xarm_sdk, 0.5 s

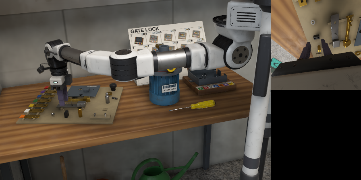R 873 157 87, 0 -1 -100, 40 -92 1, 36. Base. Camera 10 1050 663, 46 -79 -41, -88 -48 -5
arm.set_servo_cartesian([873.4, 156.6, 86.8, 179.6, 0.2, 23.5])
arm.set_gripper_position(280)
base.move(0.0, 0.0, 0.0)

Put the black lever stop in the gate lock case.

arm.set_servo_cartesian([874.9, 157.2, 73.9, 179.6, -0.3, 23.5])
